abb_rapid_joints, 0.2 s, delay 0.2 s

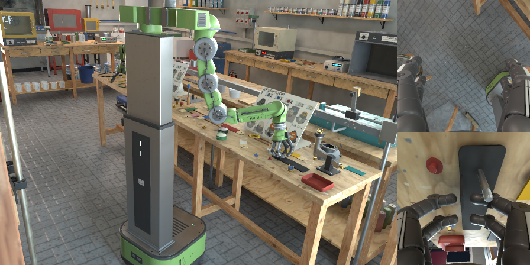R joints 58 7 1 96 130 113 99, 267 -600 846, -8 -30 -95, 96 -27 0, 18, tips 18 -17 130, 18 17 130, -18 17 131, -18 -17 130. L joints 72 -25 73 75 49 -132 97, 212 611 1028, 9 30 -95, 52 -83 -21, 126, tips 18 74 147, 18 -74 147, -18 -74 147, -18 74 147. Torso joints 784. Base. Camera -1242 -1201 1574, 74 57 -37, 62 -78 5
T_ROB_R: MoveAbsJ [57.8,7.4,1.2,96.2,130.0,112.7,99.0], vmax, fine, tool0;
T_ROB_R: g_MoveTo 17.7;
T_ROB_R: Set_thumb [18.4,-16.8,130.5];
T_ROB_R: Set_index [18.4,16.8,130.5];
T_ROB_R: Set_middle [-18.4,16.6,130.6];
T_ROB_R: Set_ring [-18.4,-16.8,130.2];
T_ROB_L: MoveAbsJ [72.4,-24.5,72.7,74.6,48.5,-132.2,96.9], vmax, fine, tool0;
T_ROB_L: g_MoveTo 126.1;
T_ROB_L: Set_thumb [18.4,74.0,146.6];
T_ROB_L: Set_index [18.4,-74.1,146.5];
T_ROB_L: Set_middle [-18.4,-74.1,146.5];
T_ROB_L: Set_ring [-18.4,74.1,146.5];
Set_torso [783.5];
Set_base [0.0,0.0,0.0];

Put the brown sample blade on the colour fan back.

T_ROB_R: MoveAbsJ [57.5,6.4,5.3,100.1,124.4,123.2,91.5], vmax, fine, tool0;
T_ROB_R: g_MoveTo 45.3;
T_ROB_R: Set_thumb [18.4,-33.6,132.5];
T_ROB_R: Set_index [18.4,33.4,132.5];
T_ROB_R: Set_middle [-18.4,33.5,132.6];
T_ROB_R: Set_ring [-18.4,-33.4,132.2];
Set_base [-0.1,-0.1,0.0];
